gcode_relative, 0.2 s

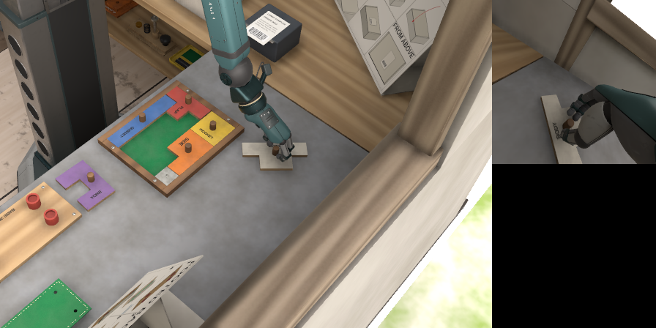R 640 125 32, -1 16 -99, 100 -3 -1, 26, tips 15 26 124, 24 67 125, 6 67 126. Base. Camera 1254 -688 1311, -39 45 -80, 69 72 7

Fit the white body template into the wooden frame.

G91 G1 X-0.2 Y0.3 Z0.1 A-10.8 B0.2 C15.8 S26.4
